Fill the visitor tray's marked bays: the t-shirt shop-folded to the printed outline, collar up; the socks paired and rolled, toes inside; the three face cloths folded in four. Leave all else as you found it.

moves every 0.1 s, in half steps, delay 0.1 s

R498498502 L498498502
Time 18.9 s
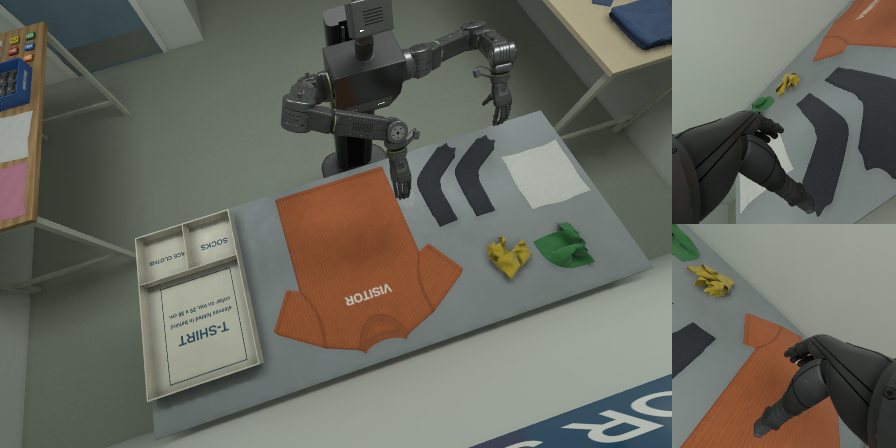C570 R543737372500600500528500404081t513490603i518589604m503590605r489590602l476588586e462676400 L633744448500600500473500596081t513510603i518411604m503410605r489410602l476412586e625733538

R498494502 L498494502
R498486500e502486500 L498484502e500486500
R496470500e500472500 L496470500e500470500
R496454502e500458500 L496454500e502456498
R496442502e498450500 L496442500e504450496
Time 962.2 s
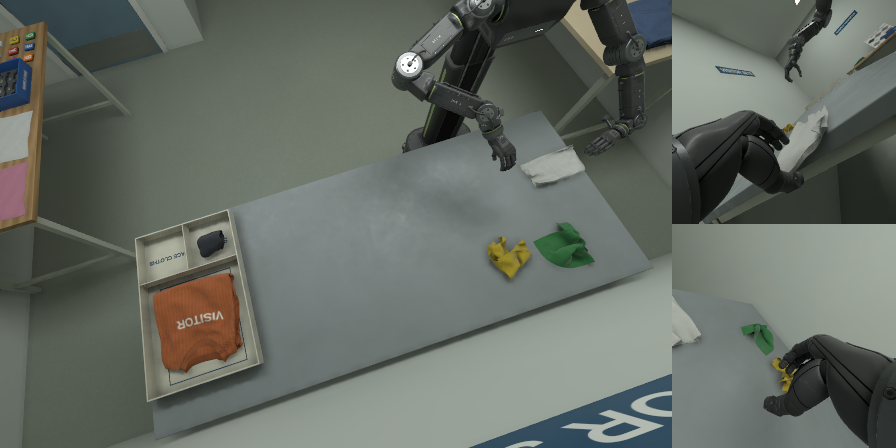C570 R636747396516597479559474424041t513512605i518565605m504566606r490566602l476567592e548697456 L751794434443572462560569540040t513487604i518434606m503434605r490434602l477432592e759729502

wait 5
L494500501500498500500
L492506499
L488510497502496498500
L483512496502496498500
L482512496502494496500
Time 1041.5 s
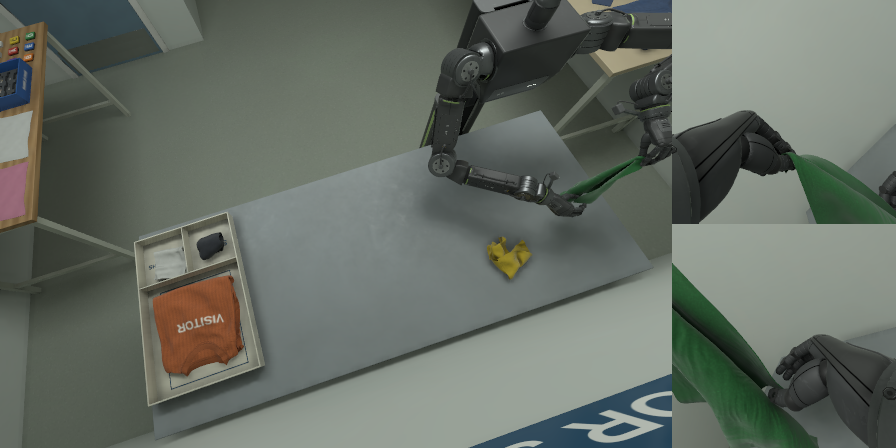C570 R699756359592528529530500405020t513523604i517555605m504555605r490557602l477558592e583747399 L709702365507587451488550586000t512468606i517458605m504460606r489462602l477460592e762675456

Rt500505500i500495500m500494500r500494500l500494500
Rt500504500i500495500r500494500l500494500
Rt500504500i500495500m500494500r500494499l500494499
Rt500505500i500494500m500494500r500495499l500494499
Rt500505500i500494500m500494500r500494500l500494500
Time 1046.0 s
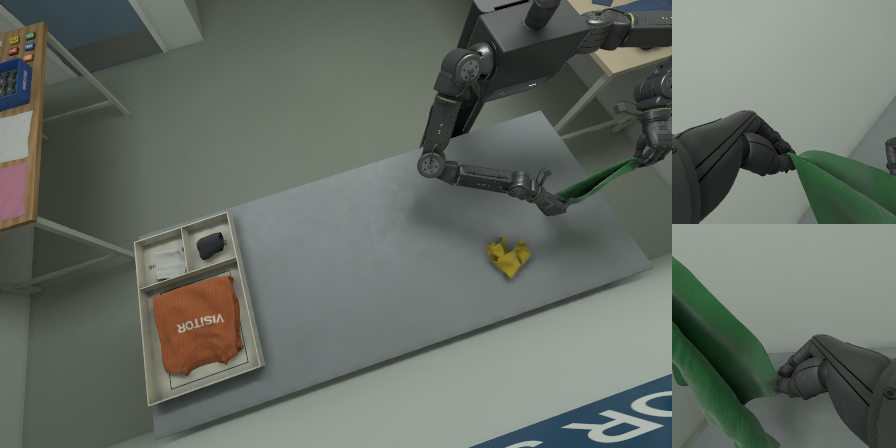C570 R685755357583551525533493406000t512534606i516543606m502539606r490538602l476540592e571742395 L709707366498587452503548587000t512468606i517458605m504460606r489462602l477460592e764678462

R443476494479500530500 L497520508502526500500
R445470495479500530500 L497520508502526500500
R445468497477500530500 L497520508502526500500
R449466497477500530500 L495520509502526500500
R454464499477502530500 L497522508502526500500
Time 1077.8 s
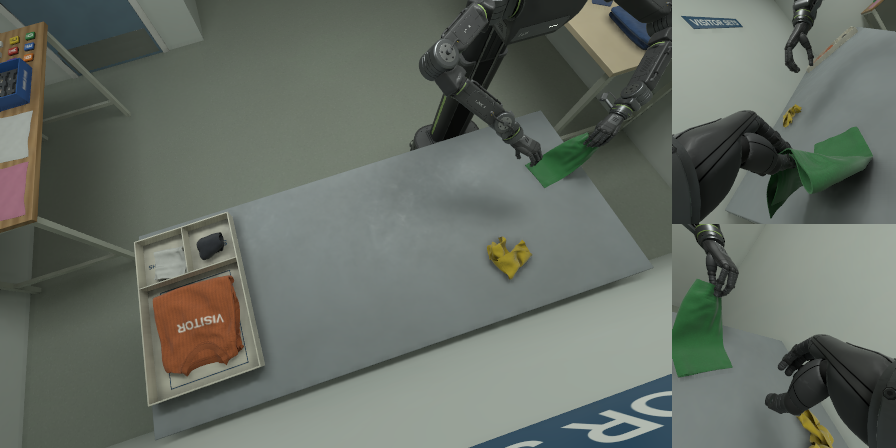C570 R660750401529594483581466452034t513516605i518562605m503563605r490563602l477565592e570683451 L728762424474592469560540569000t513467605i518457606m503458606r490461602l476460592e789712516

R491494513500496498500 L476434484509466489500e492504483
R493494511 L482438482507462487500
R493496511500496498500 L486440481505462487500
R493496511 L488442481505462487500
R493496511 L490442483505462487500
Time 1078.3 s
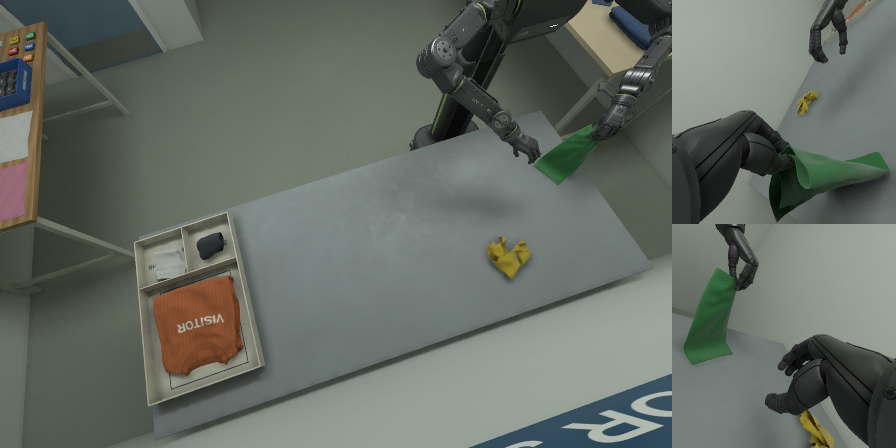C570 R658749404531594483582465454034t513516605i518562605m503563605r490563602l477565592e568682453 L724748420490595471544531585000t513467605i518457606m503458606r490462602l476460592e788710511

R495496511500498500500 L492444483505462487500
R495496511498496498500 L494442482505464487500
R495496511 L496440482505464487500
R495496511 L502440482507464487500
R495496511500498500500 L506438481507462489500e472464438
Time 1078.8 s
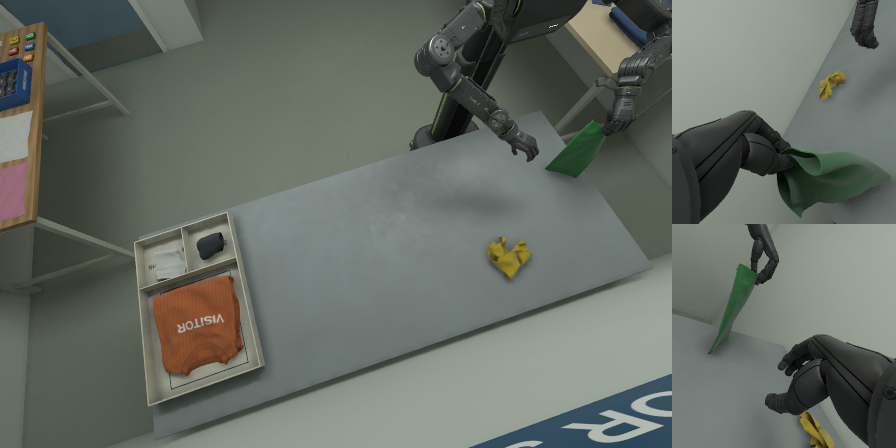C570 R657749405532593483582464456034t513516605i518562605m503563605r490563602l477565592e566681454 L723736416506596474521524595000t513467605i518457606m503458606r490462602l476460592e782710501

R495494509500498498500 L510436479507462489500e476436436
R495494509 L512436479507464489500e486380437
R495496509 L516438478507466489500e489350447
R497496508 L520442480507468491500
R499494508498498500500 L521450484505472493500e477368472
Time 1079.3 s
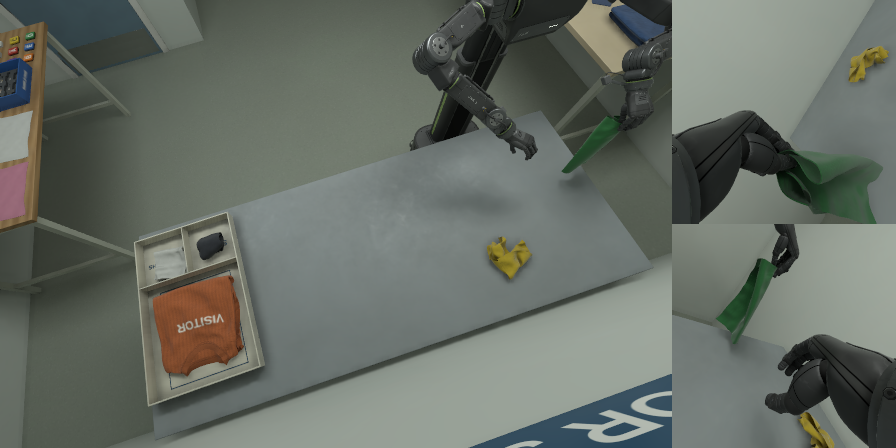C570 R656748407533593483582463457034t513516605i518562605m503563605r490563602l477565592e565680455 L726723411520597483496518598000t513467605i518457606m503458606r490462602l476460592e778693488

R499496508 L519458488505478493500e476392482
L515470492504486496500e481426490
hold
L502494502500498500500
hold
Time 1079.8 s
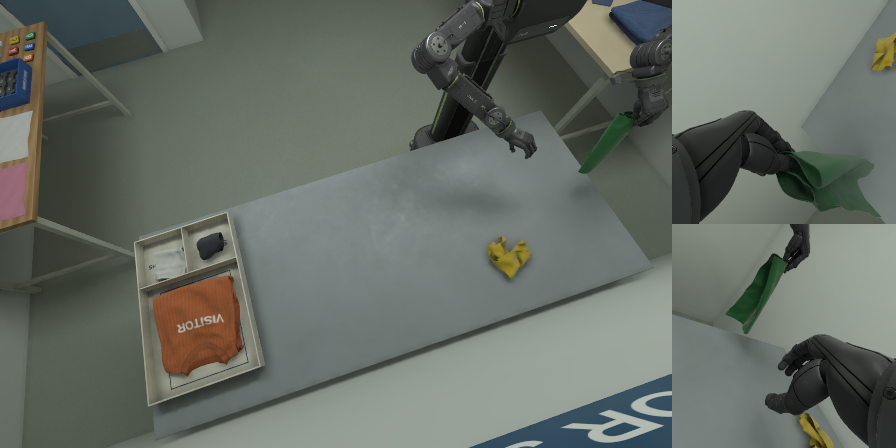C570 R655748407533593483583463458034t513516605i518562605m503563605r490563602l477565592e564680456 L729716409525596489484515597000t513466605i518457606m503458606r490462602l476460592e774672484

hold
hold
hold
hold
L502500504
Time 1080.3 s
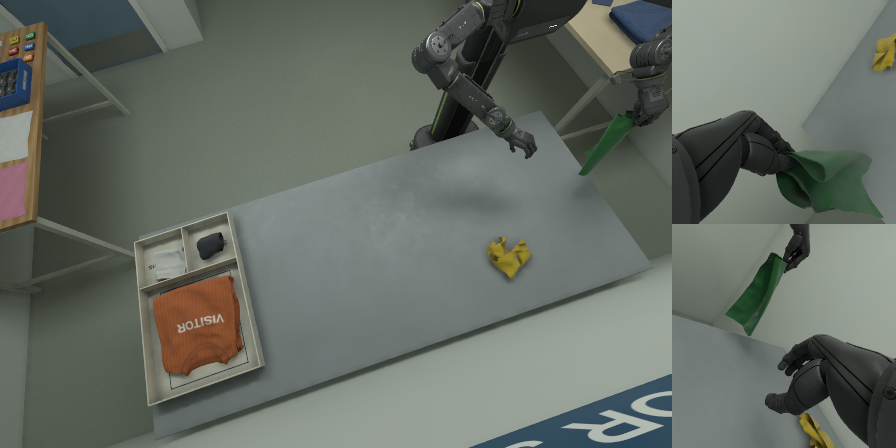C570 R655748407533593483583463458034t513516605i518562605m503563605r490563602l477565592e564680456 L729716409525596489483515597000t513466605i518457606m503458606r490462602l476460592e774672484

hold
hold
hold
hold
hold
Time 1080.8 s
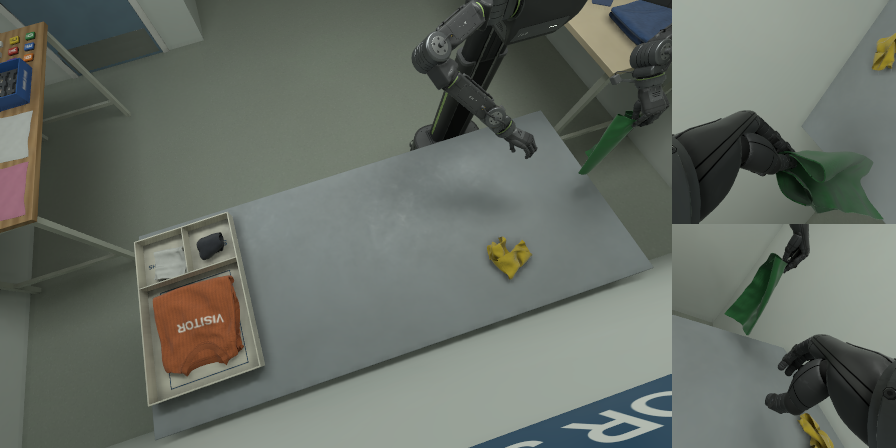C570 R655748407533593483583463458034t513516605i518562605m503563605r490563602l477565592e564680456 L729716409525596489483516597000t513466605i518457606m503458606r490462602l476460592e775672484

hold
hold
hold
hold
hold
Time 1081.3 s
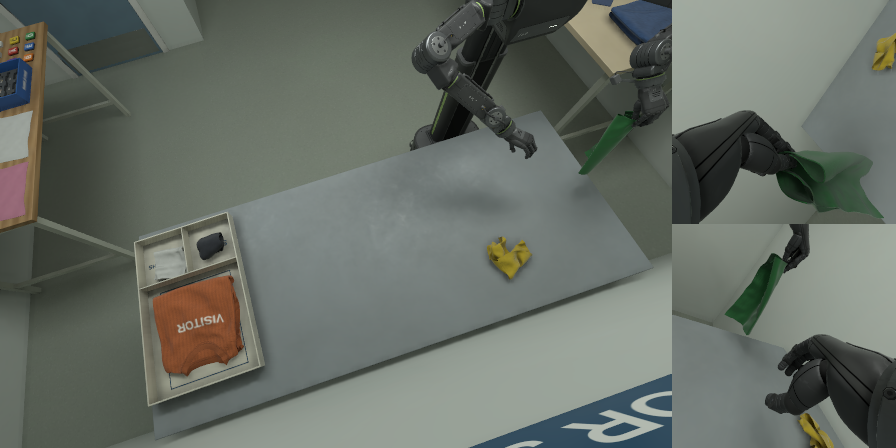C570 R655748407533593483583463458034t513516605i518562605m503563605r490563602l477565592e564680456 L729716409525596489483515597000t513466605i518457606m503458606r490462602l476460592e775672484

hold
hold
B500499500
B500495500
B500491500
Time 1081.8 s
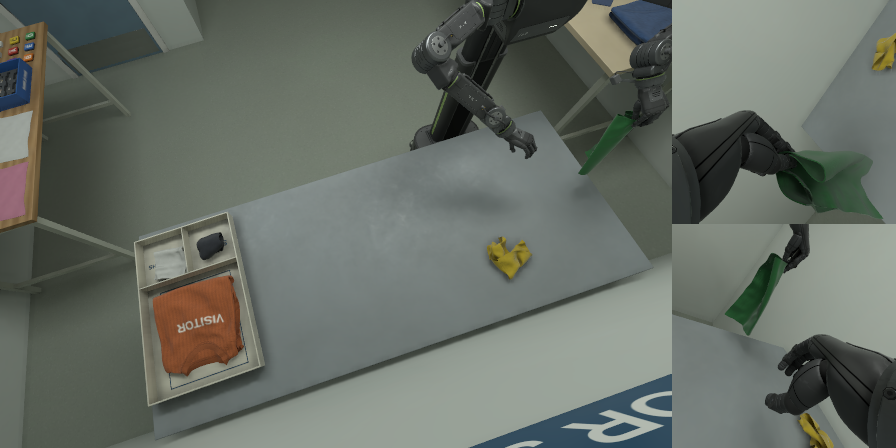C570 R655748407533593483583463458034t513516605i518562605m503563605r490563602l477565592e564680456 L729716409525596489483515597000t513466605i518457606m503458606r490462602l476460592e774672484

R496498502500500498500 B499486500
B499481500
B499476500
B500471500
R498500500 B499467500
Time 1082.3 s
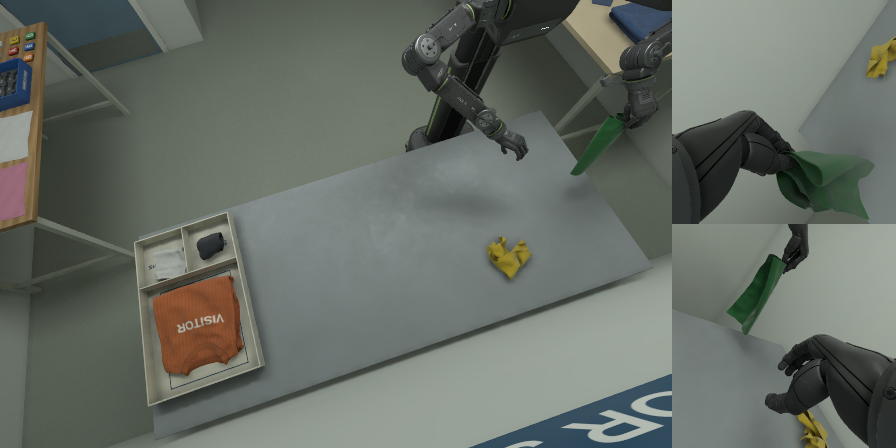C570 R646747405534593483582462458034t513516605i518562605m503563605r490563602l477565592e556680454 L720716407525596489483516597000t513466605i518457606m503458606r490462602l476460592e766672482

B499463501
B499460501
B499456500
B498452500
B498448500
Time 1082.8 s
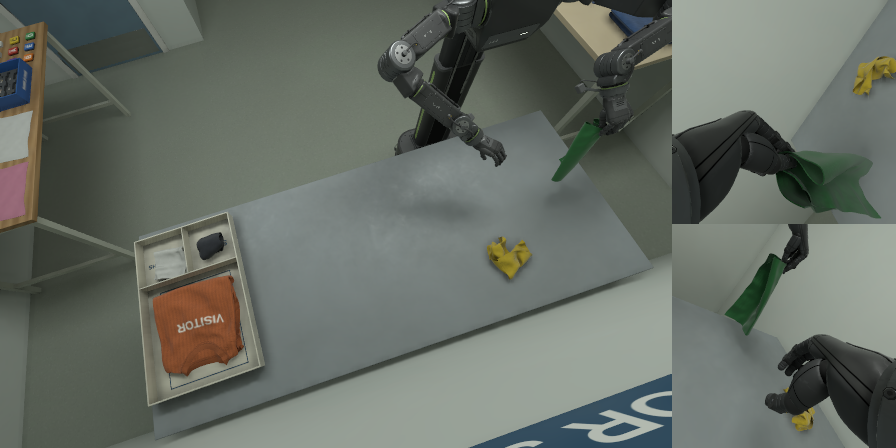C570 R626747400534593483582462458034t513516605i518562605m503563605r490563602l477565592e537680449 L699716402525596489483516597000t513466605i518457606m503458606r490462602l476460592e747672477

R498500502 B498445500
B499442500
B499440500
B498438500
B498436501
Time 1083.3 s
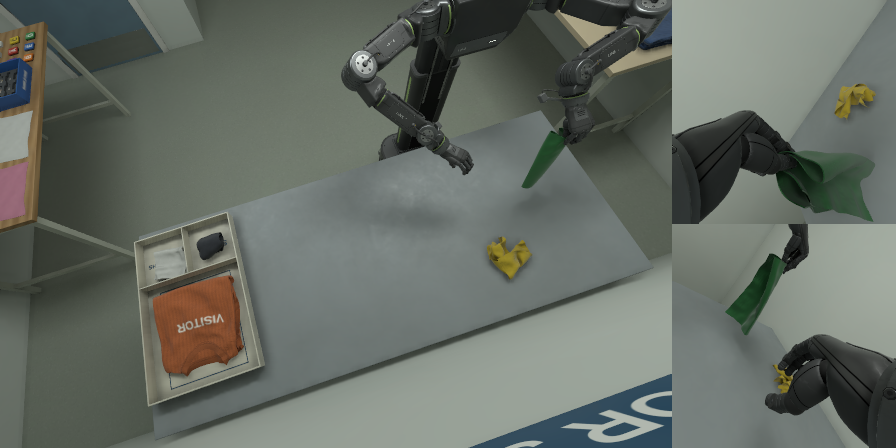C570 R596748392534593483582462458034t513516605i518562605m503563605r490563602l477565592e508680442 L670716394525596489483515597000t513466605i518457606m503458606r490462602l476460592e718672470

B498434501
B498432500
B498431500
B498431500
B498431500
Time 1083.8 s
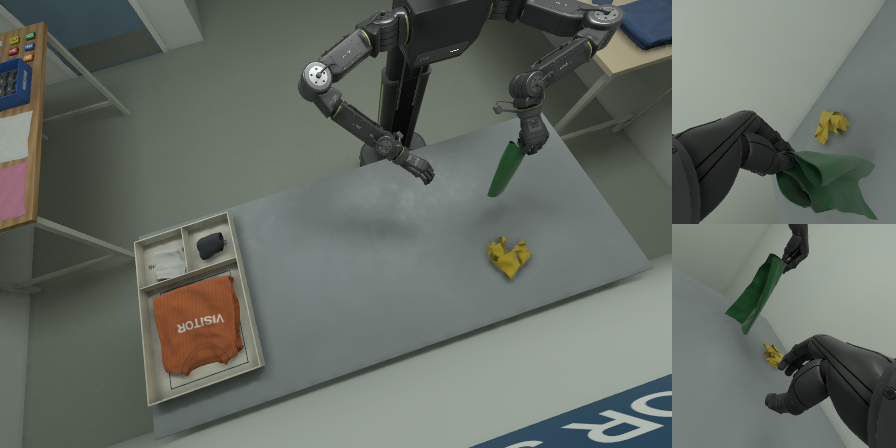C570 R561748383534593483583462458034t513516605i518562605m503563605r490563602l477565592e473680433 L635716385525596489483516597000t513466605i518457606m503458606r490462602l476460592e684672461

B498430500
B498430501
B498431501
B498433500
B498434500
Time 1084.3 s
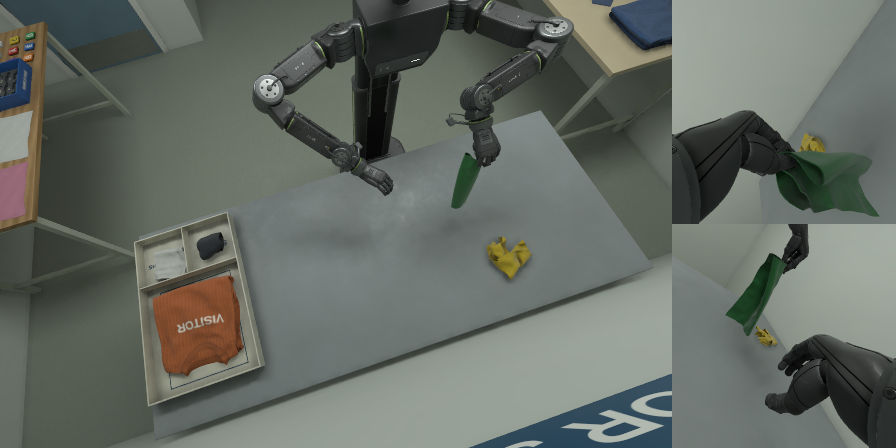C570 R525748374534593483583462458034t513516605i518562605m503563605r490563602l477565592e437680423 L599716376525596489483516597000t513466605i518457606m503458606r490462602l476460592e648672452

B498435500
B498437501
B498439500
B498442500
L502498504 B498445500
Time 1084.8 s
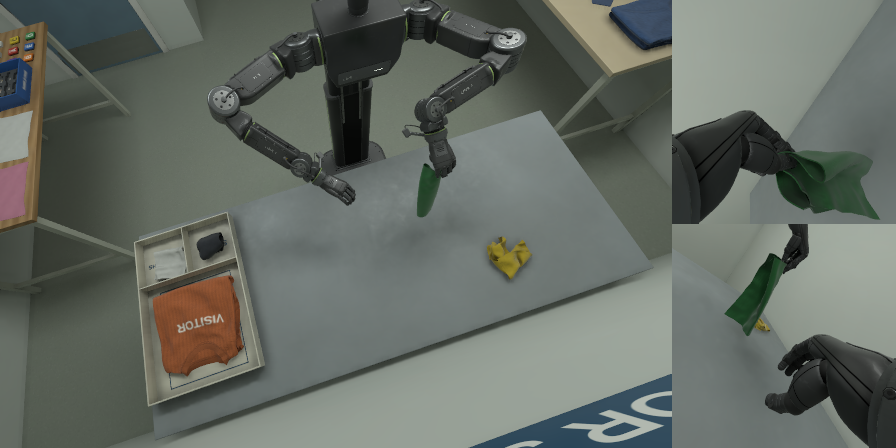C570 R496748367534593483583462458034t513516605i518562605m503563605r490563602l477565592e404680415 L569716369525596489483515597000t513466605i518457606m503458606r490462602l476460592e614672444

B498448501
B499451500
B499454500
B499458500
B499462500
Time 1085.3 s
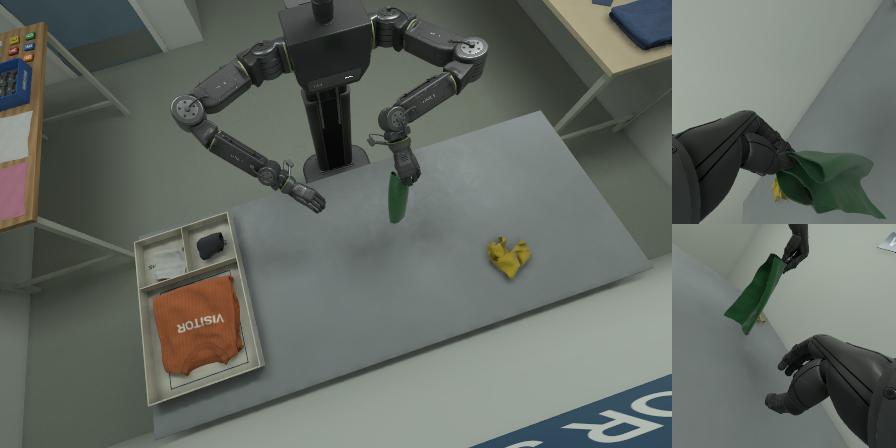C570 R467748359534593483583462458034t513516605i518562605m503563605r490563602l477565592e378680408 L541716361525596489483515597000t513466605i518457606m503458606r490462602l476460592e588672437

B499467500
B499471500
B499475501
B499480500
B499485500
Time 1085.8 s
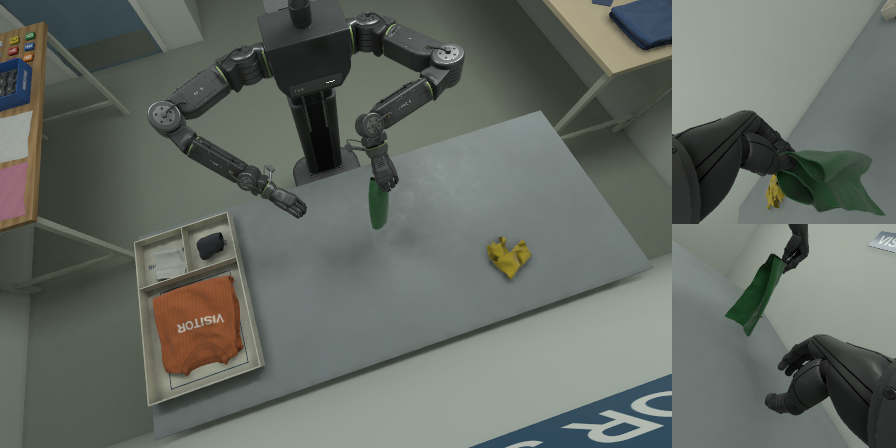C570 R452748355534593483583462458034t513516605i518562605m503563605r490563602l477565592e361680404 L526716358525596489483516597000t513466605i518457606m503458606r490462602l476460592e571672433

B500489500
B500494500
B500497500
B500497500
B500492500
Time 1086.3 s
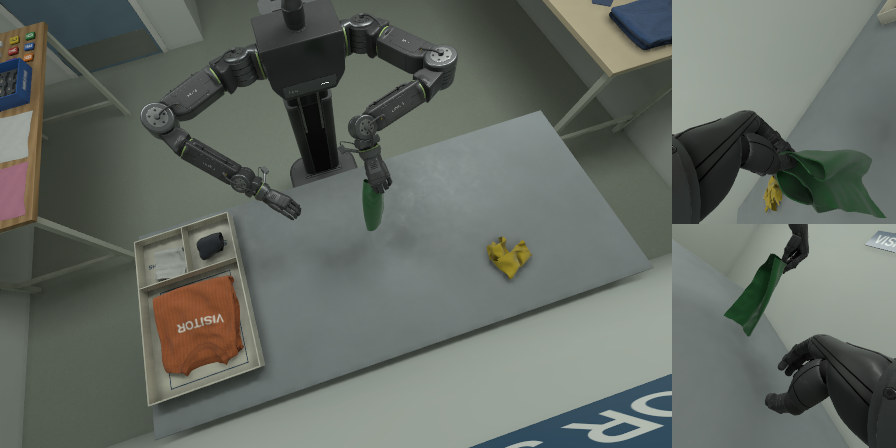C570 R447748354534593483583462458034t513516605i518562605m503563605r490563602l477565592e356680402 L521716356525596489483515597000t513466605i518457606m503458606r490462602l476460592e566672432

B500487500
B499481500
B499477500
B499472500
B499468500
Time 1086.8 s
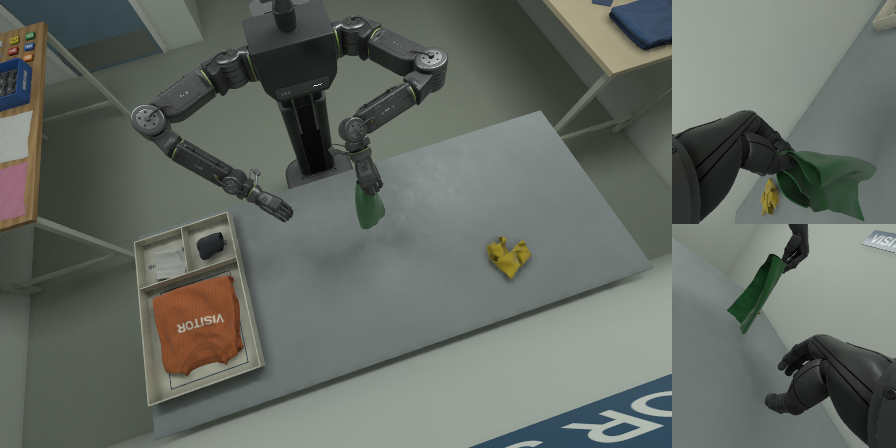C570 R440748352534593483583462458034t513516605i518562605m503563605r490563602l477565592e349680401 L514716355525596489483515597000t513466605i518457606m503458606r490462602l476460592e559672430

B499464500
B499461500
B499457499
B498452499
B498449500
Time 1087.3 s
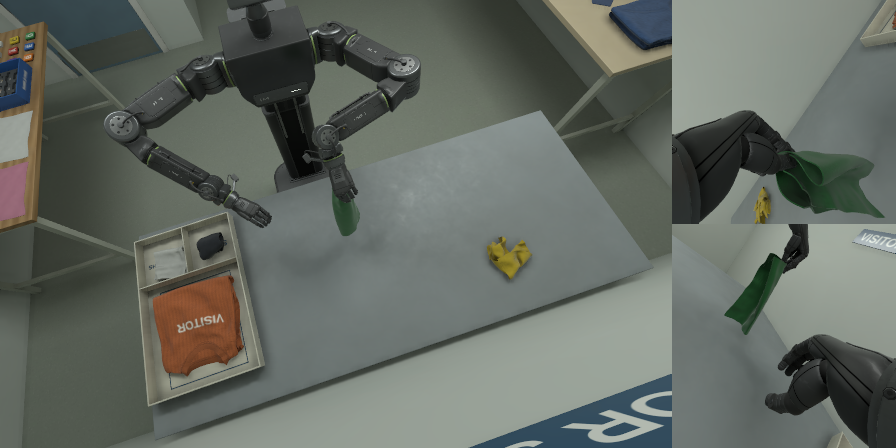C570 R421748347534593483583462458034t513516605i518562605m503563605r490563602l477565592e329680396 L495716350525596489483515597000t513466605i518457606m503458606r490462602l476460592e540672425

B498446500
B499443499
B499440499
B498438500
B498436500
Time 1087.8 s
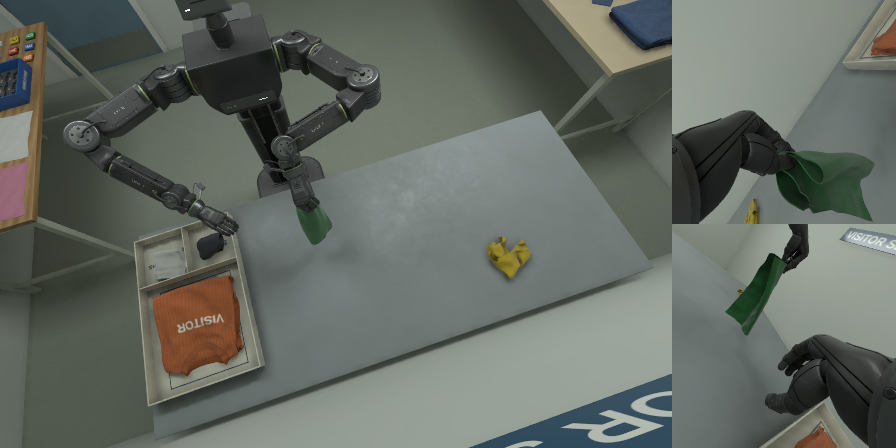C570 R389748339534593483583462458034t513516605i518562605m503563605r490563602l477565592e301680388 L463716341525596489483515597000t513466605i518457606m503458606r490462602l476460592e511672417

B498434500
B498433499
B497432499
B498432499
B498431500
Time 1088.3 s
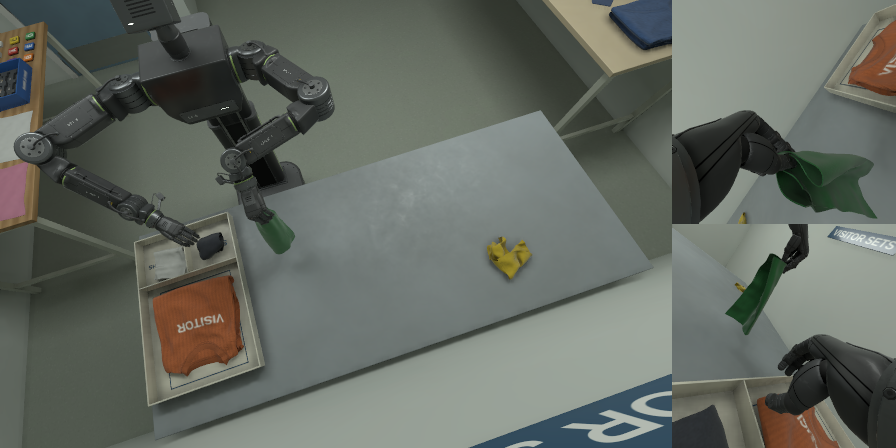C570 R354748331534593483582462458034t513516605i518562605m503563605r490563602l477565592e266680380 L428716332525596489483515597000t513466605i518457606m503458606r490462602l476460592e477672408

B498431500
B498431500
B498431499
B498432499
B498434499
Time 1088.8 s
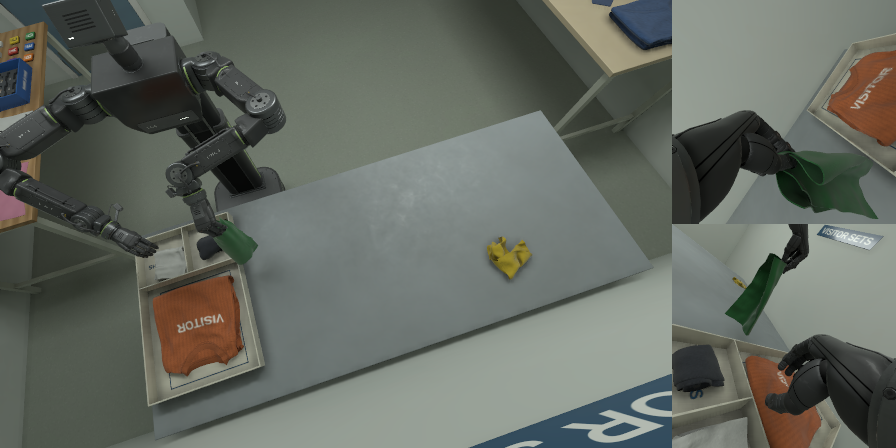C570 R318748321534593483582462458034t513516605i518562605m503563605r490563602l477565592e230680371 L392716323525596489483515597000t513466605i518457606m503458606r490462602l476460592e441672399

B498436500
B498437500
B498439500
B498442499
B498445499
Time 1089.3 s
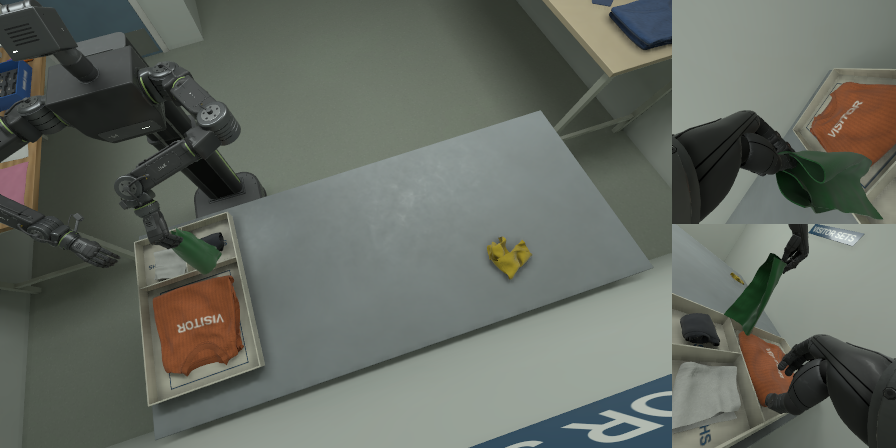C570 R285748313534593483582462458034t513516605i518562605m503563605r490563602l477565592e197680363 L359716315525596489484515597000t513466605i518457606m503458606r490462602l476460592e407672391

B498448500
B499452500
B499455500
B499459499
B499463500
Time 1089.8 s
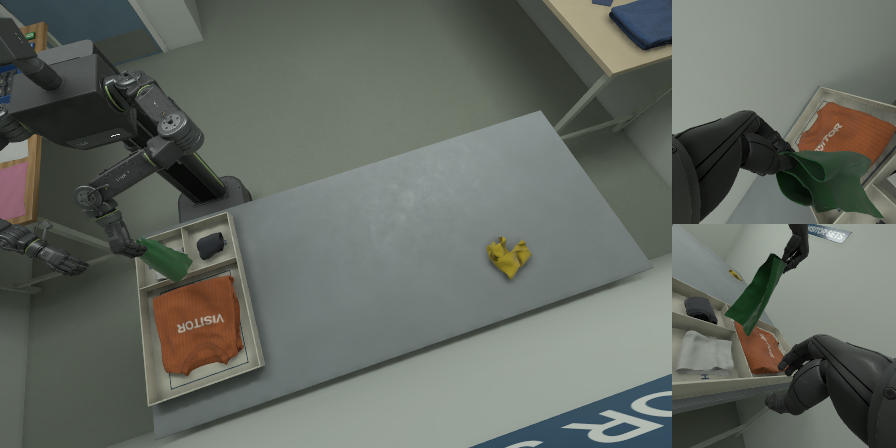C570 R259748307534593483582462458034t513516605i518562605m503563605r490563602l477565592e170680356 L333716308525596489484515597000t513466605i518457606m503458606r490462602l476460592e381672384

B499467500
B499471500
B499476500
B499480500
B499485500
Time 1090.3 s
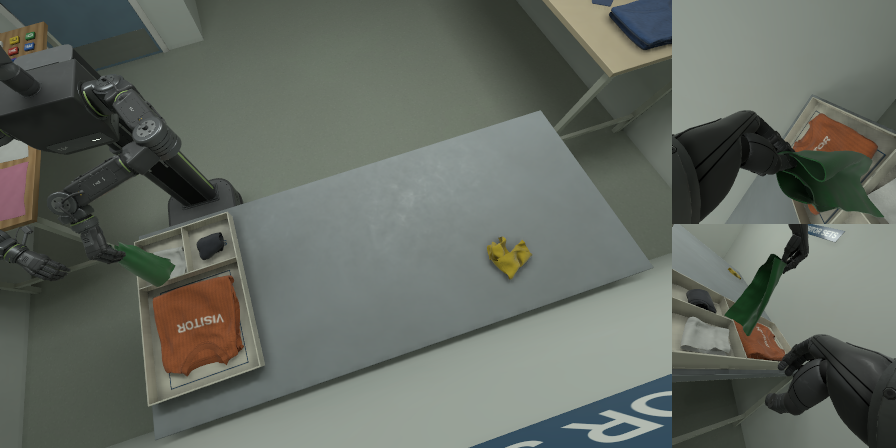C570 R244748303534592483582462458034t513516605i518562605m503563605r490563602l477565592e154680352 L317716305525596489484515597000t513466605i518457606m503458606r490462602l476460592e364672380

B500490500
B500495500
hold
hold
hold
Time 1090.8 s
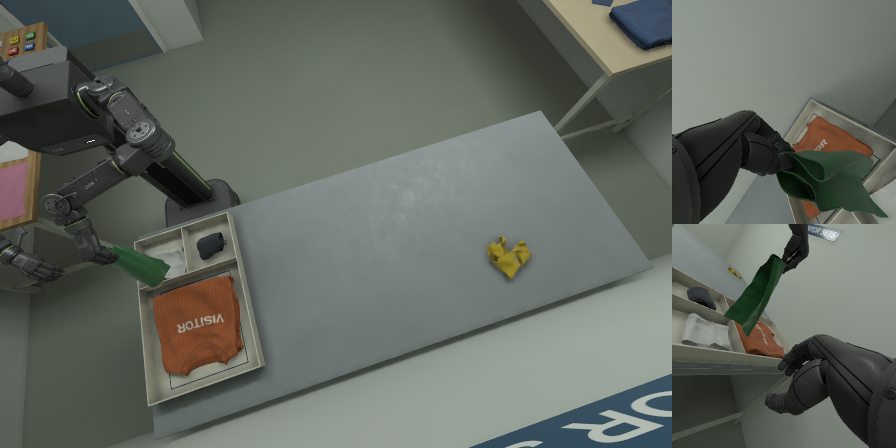C570 R240748302534593483582462458034t513516605i518562605m503563605r490563602l477565592e149680351 L314716304525596489484515597000t513466605i518457606m503458606r490462602l476460592e360672379

hold
hold
hold
hold
hold
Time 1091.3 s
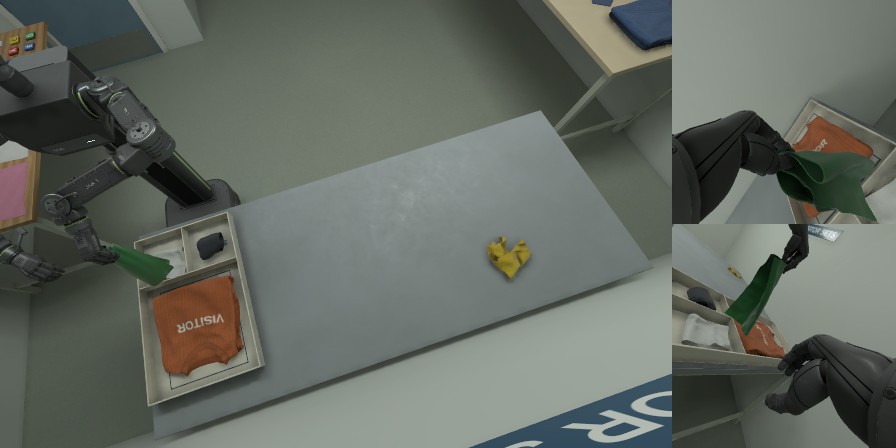C570 R240748302534593483582462458034t513516605i518562605m503563605r490563602l477565592e149680351 L314716304525596489484515597000t513466605i518457606m503458606r490462602l476460592e360672379

hold
hold
hold
hold
hold
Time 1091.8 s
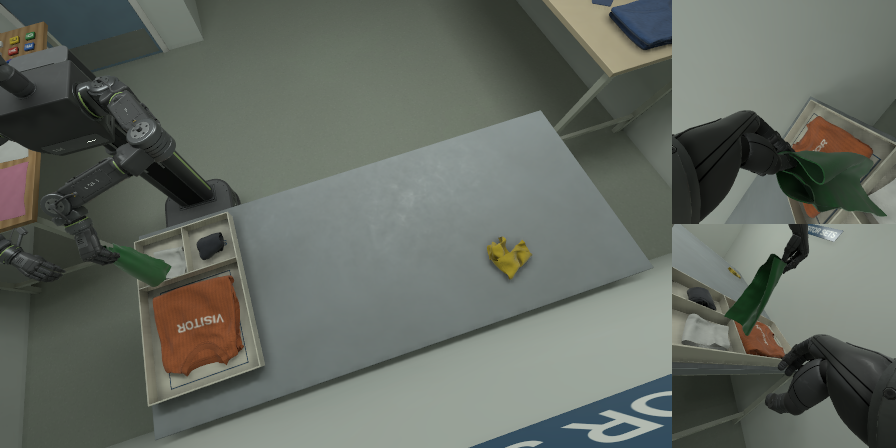C570 R240748302534593483582462458034t513516605i518562605m503563605r490563602l477565592e149680351 L314716304525596489484515597000t513466605i518457606m503458606r490462602l476460592e360672379

hold
hold
hold
hold
hold
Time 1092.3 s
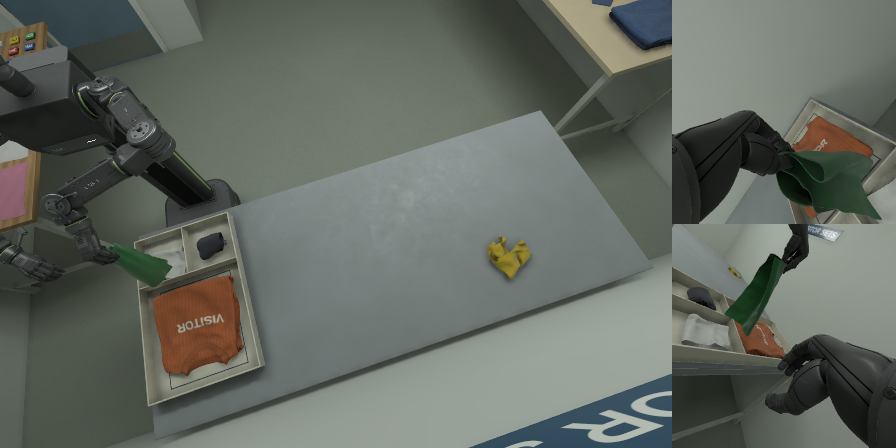C570 R240748302534593483582462458034t513516605i518562605m503563605r490563602l477565592e149680351 L314716304525596489484515597000t513466605i518457606m503458606r490462602l476460592e360672379

hold
hold
hold
hold
hold
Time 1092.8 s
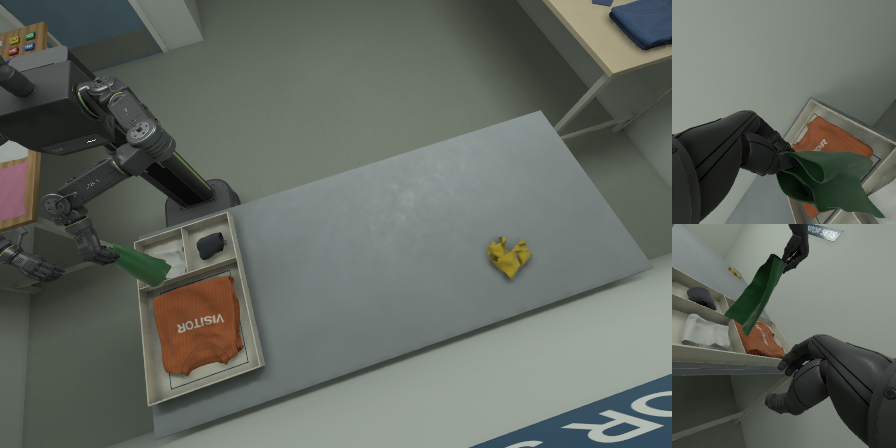C570 R240748302534593483582462458034t513516605i518562605m503563605r490563602l477565592e149680351 L314716304525596489484515597000t513466605i518457606m503458606r490462602l476460592e360672379

hold
hold
hold
hold
L500500504500506500500
L500502504502512500500e507494507
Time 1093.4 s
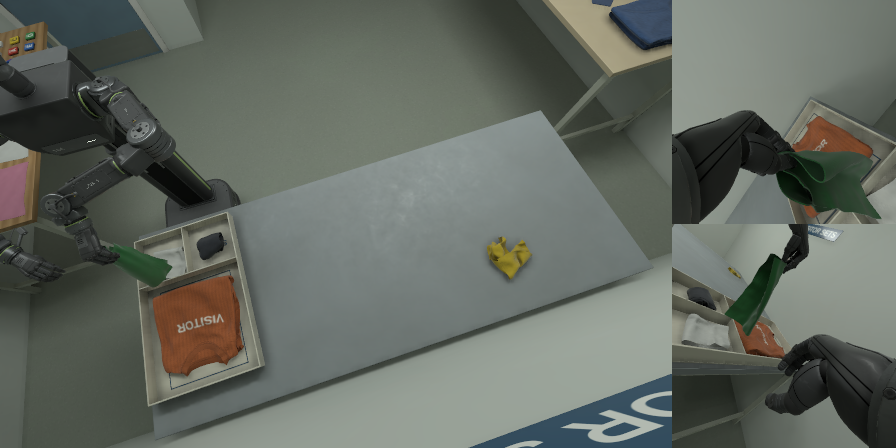C570 R240748302534593483582462458034t513516605i518562605m503563605r490563602l477565592e149680351 L314716304525596489484515597000t513466605i518457606m503458606r490462602l476460592e360672379

L501502506502518502500
L501504506504524502500
L503506508504530502500
L503506508504532502500
L503506506504534502500
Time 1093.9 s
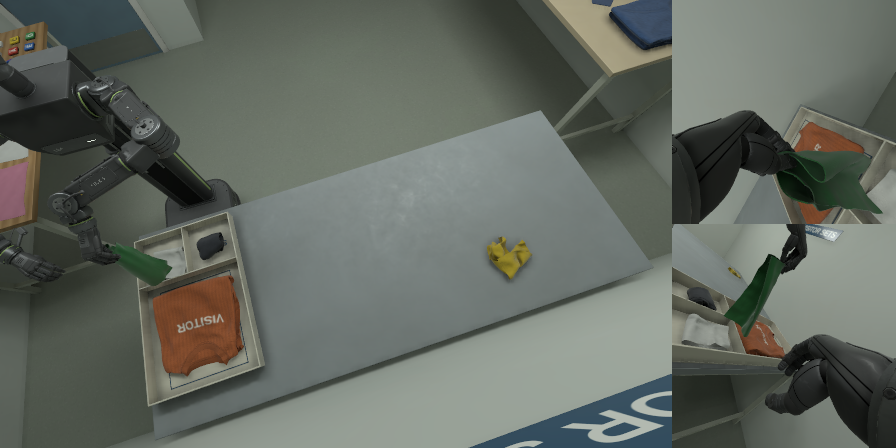C570 R240748302534593483582462458034t513516605i518562605m503563605r490563602l477565592e149680351 L314717304522597487500513599000t513466605i518457606m503458606r490462602l476460592e362672382

L501506506504534502500e516502519
L501508506504536502500
L501506508506534503500
L501506508506532503500
L501506506504530502500
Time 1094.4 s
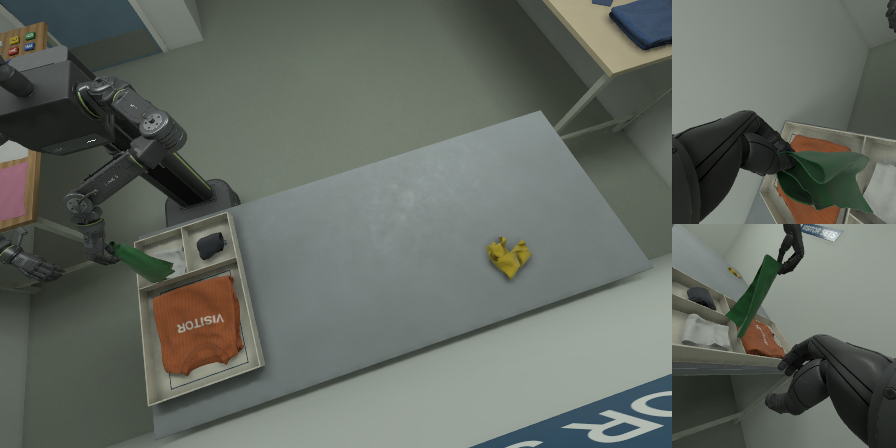C570 R240748302534593483582462458034t513516605i518562605m503563605r490563602l477565592e149680351 L314719305518597486526509596000t512466605i518457606m503458606r490462602l476460592e366673386

L501504506502526502500
L500504504502520502500
hold
hold
hold
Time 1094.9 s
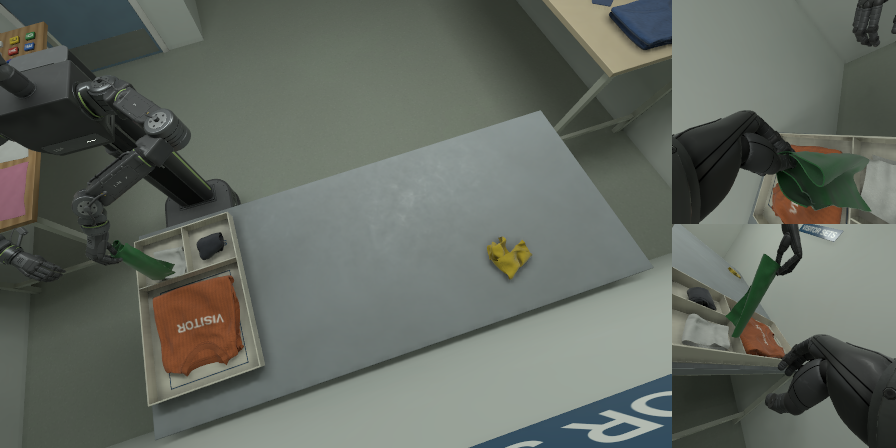C570 R240748302534593483582462458034t513516605i518562605m503563605r490563602l477565592e149680351 L314720306514598486541507591000t512466605i518457606m503458606r490462602l476460592e368674388

L500498504
hold
hold
hold
hold
hold
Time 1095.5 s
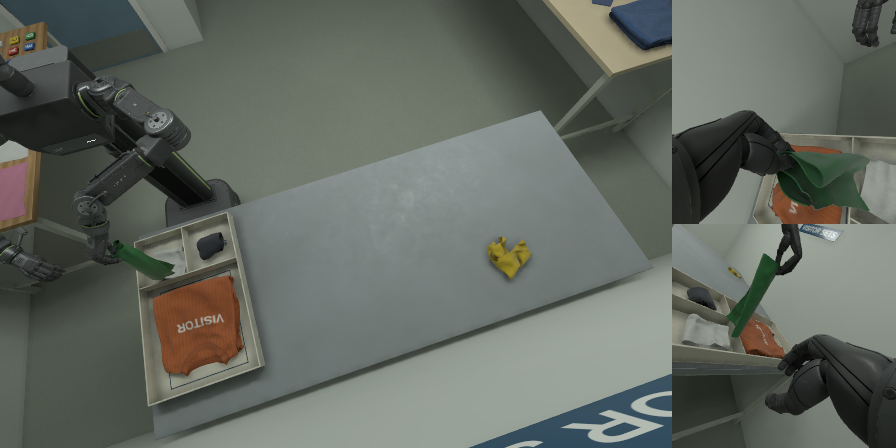C570 R240748302534593483582462458034t513516605i518562605m503563605r490563602l477565592e149680351 L314720306514598486541507591000t512466605i518457606m503458606r490462602l476460592e368674389

hold
hold
hold
hold
hold
hold
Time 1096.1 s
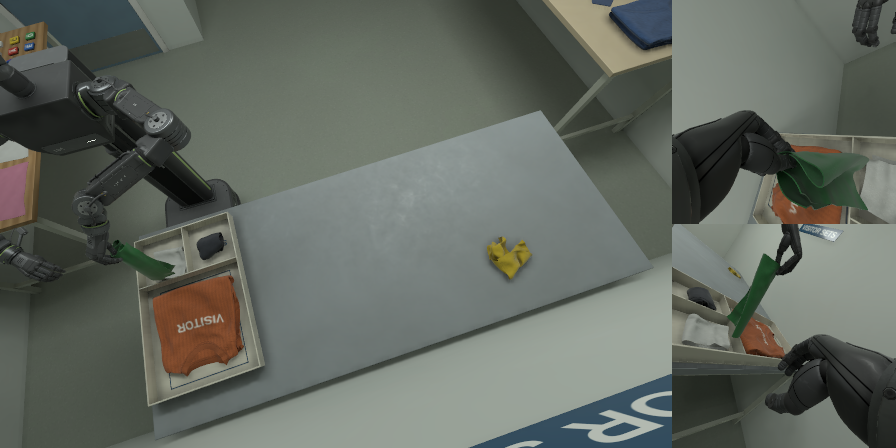C570 R240748302534593483582462458034t513516605i518562605m503563605r490563602l477565592e149680351 L314720306514598486541507591000t512466605i518457606m503458606r490462602l476460592e368674389

hold
hold
hold
L502506498
L501516494502500498500
L501528492
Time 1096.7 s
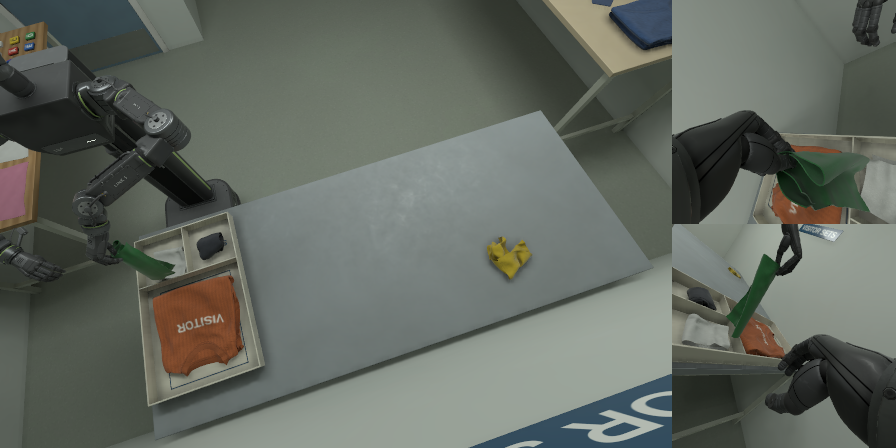C570 R240748302534593483582462458034t513516605i518562605m503563605r490563602l477565592e149680351 L314721305514598486540507591000t512466605i518457606m503458606r490462602l476460592e368674389

L499534492
L500542498502500500500
L499546506504498500500
L496544517506494497500e495512492
L491538527506492497500e498508496
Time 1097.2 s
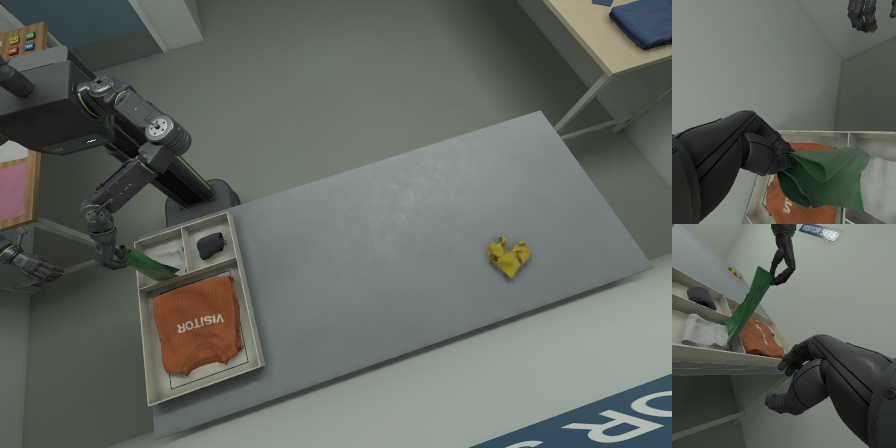C570 R240748302534593483582462458034t513516605i518562605m503563605r490563602l477565592e149680351 L314729304516598488540505592000t512466605i518457606m503458606r490462602l476460592e367678386

L488530537506490497500e498508496
L486528544506488497500e502508502
L486526546506484497500
L486528546504482498500
L486528544504482500500
